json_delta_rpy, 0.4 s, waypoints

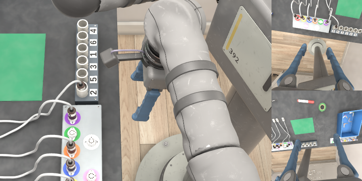R 461 -525 321, 0 0 -100, -38 -93 0, 124. L 339 -50 280, 13 -7 -99, -43 -90 1, 77. Camera 591 301 1097, -27 -39 -88, -89 46 6

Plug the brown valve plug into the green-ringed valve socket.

{"right": {"position": {"x": 0.1, "y": -0.1, "z": -0.1}, "rotation": {"roll": 0.1, "pitch": 0.0, "yaw": 0.0}}, "left": {"position": {"x": -1.8, "y": -85.3, "z": -71.0}, "rotation": {"roll": -6.4, "pitch": -11.7, "yaw": -4.8}, "grip": 0.29}}
